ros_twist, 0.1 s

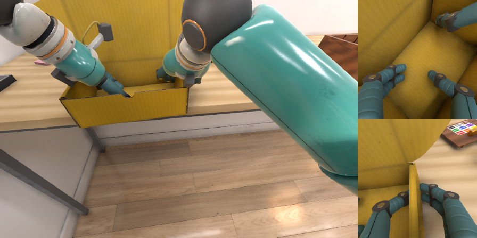R 537 -52 831, 71 10 -69, 3 -99 -11, 8, tips 0 -13 144, 12 11 145, -12 13 145. L 497 85 821, 39 -34 -86, -77 -63 -10, 45, tips 0 30 144, 12 -30 146, -12 -34 146. Base. Head -8 44. Camera 187 -11 1023, 72 -10 -69, -13 -99 0

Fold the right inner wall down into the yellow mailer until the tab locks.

right_twist: {linear: {x: 0.000, y: 0.006, z: -0.009}, angular: {x: -0.15, y: -0.31, z: -0.06}}
right_gripper: {position: 0.005}
right_thumb: {thumb_x: 0.000, thumb_y: 0.000, thumb_z: 0.000}
right_index: {index_x: 0.000, index_y: 0.009, index_z: 0.006}
right_middle: {middle_x: 0.000, middle_y: 0.000, middle_z: 0.000}
left_twist: {linear: {x: 0.000, y: 0.000, z: 0.000}, angular: {x: 0.00, y: 0.00, z: 0.00}}
left_gripper: {position: 0.043}
left_thumb: {thumb_x: 0.000, thumb_y: 0.000, thumb_z: 0.000}
left_index: {index_x: 0.000, index_y: 0.000, index_z: 0.000}
left_middle: {middle_x: 0.000, middle_y: 0.000, middle_z: 0.000}
cmd_vel: {linear: {x: 0.000, y: 0.000}, angular: {z: 0.00}}
head: {pan: 0.00, tilt: 0.00}
